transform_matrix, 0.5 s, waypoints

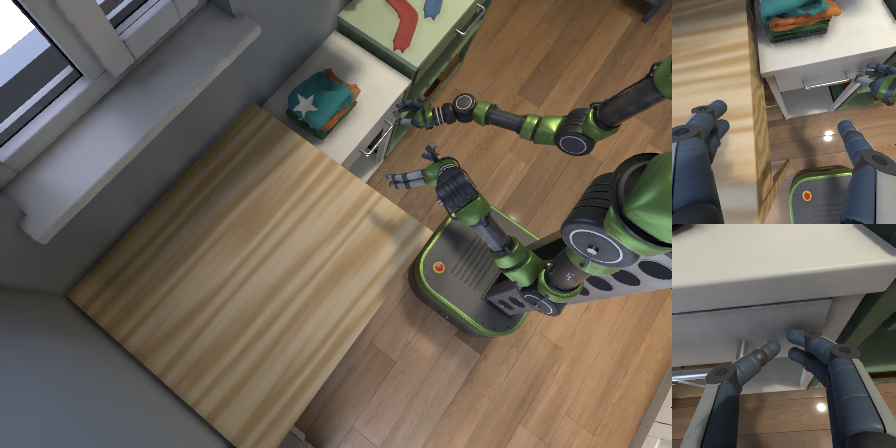R 618 -126 630, 84 -1 -54, -1 -100 0, 7, tips 0 -13 145, 12 12 146, -12 11 147. L 438 145 862, 67 0 -74, -20 -96 -18, 122, tips 0 70 145, 12 -69 146, -12 -69 146. Base. Camera 331 668 1918, 15 -24 -96, -79 -61 3
right matrix: 0.540 -0.007 0.842 0.618 -0.003 -1.000 -0.007 -0.126 0.842 0.001 -0.540 0.630; gripper: 0.007; thumb: 0.000 -0.013 0.145; index: 0.012 0.012 0.146; middle: -0.012 0.011 0.147
left matrix: 0.715 -0.203 0.669 0.438 -0.274 -0.962 0.002 0.145 0.643 -0.184 -0.743 0.862; gripper: 0.122; thumb: 0.000 0.070 0.145; index: 0.012 -0.069 0.146; middle: -0.012 -0.069 0.146
base: 0.000 0.000 0.000

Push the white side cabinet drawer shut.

right matrix: 0.532 -0.002 0.847 0.629 0.006 -1.000 -0.006 -0.126 0.847 0.008 -0.532 0.632; gripper: 0.009; index: 0.012 0.015 0.148; middle: -0.012 0.012 0.147
left matrix: 0.715 -0.203 0.670 0.438 -0.274 -0.962 0.002 0.145 0.643 -0.185 -0.743 0.862; index: 0.012 -0.069 0.147; middle: -0.012 -0.069 0.147
